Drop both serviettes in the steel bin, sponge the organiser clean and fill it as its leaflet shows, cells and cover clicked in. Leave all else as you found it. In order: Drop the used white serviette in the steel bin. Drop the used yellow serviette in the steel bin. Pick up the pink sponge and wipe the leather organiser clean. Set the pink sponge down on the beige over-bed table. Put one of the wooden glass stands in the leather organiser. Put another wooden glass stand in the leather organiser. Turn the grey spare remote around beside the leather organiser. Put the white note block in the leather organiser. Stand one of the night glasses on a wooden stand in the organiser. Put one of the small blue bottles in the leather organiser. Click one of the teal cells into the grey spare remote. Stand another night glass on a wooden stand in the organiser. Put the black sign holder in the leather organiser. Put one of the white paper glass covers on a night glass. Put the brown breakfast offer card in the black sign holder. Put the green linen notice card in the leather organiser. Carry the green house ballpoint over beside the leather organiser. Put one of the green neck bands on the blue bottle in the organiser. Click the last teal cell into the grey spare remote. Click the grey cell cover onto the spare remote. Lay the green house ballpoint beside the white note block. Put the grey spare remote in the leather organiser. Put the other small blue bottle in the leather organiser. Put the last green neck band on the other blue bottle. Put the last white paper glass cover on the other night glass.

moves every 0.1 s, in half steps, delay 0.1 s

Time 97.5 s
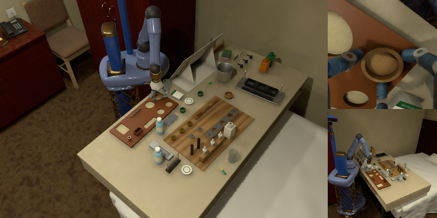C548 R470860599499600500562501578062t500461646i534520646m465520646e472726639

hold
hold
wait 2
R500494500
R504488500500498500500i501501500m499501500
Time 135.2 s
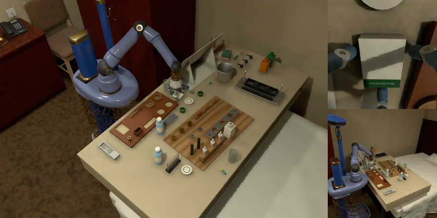C548 R503862604500600500409500459081t500451647i542524647m458524646e450751643

hold
hold
R500500500
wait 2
Rt500505500i496498500m504497501
hold
Rt500505500i496498500m504498500
Rt500505500i496497500m505498500
Rt500505500i496497500m505498500
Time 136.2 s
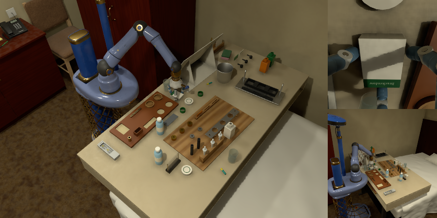C548 R503862604500600500409500459073t500456647i539523647m461522647e450751643

Rt500505500i495497500m505497500
Rt500505500i495497500m505497500
Rt500502499i498499499m502499499
Rt500507498i491495497m509495497
Rt500513496i484491495m516490495
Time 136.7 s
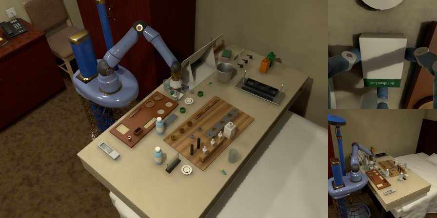C548 R503862604500600500409500459064t500461647i535520647m465520647e450751643

Rt500517495i480488493m520488493
Ri481488494
Ri482487494m515492495
Ri482486494
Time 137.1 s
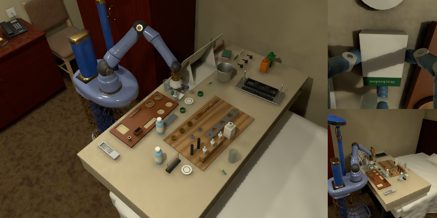C548 R503862604500600500409500459058t500462646i533520646m470517645e450751643

hold
Ri483486494
hold
R500496500
R500490500
R497480497500496500500i483485494
R490470491500490500500
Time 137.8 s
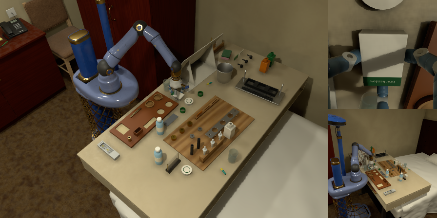C548 R503862604500600500409500459058t500462646i533520646m470518645e450751643

R478462479500478500500
R464460468500464500500
R450466456500450500500e470454465
R442474447500438500500i483484494m513491496e470454456
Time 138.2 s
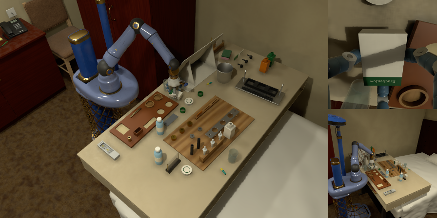C548 R499854600500600500417500445058t500462646i534519646m471518645e445744639

R436480443500432500500e469454448
R433484442500432500500e467456445
R432486440500432500500e467462445
R435488441500432500500
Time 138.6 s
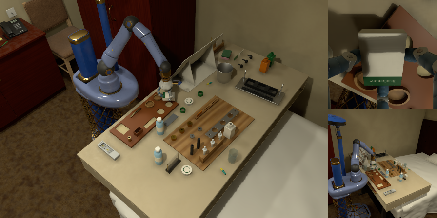C548 R485850588501600500452501412058t500462646i534519646m471518646e438734628

R432488440498430501500
R435488441498432501500
R435490441500432500500
R432492440500432500500
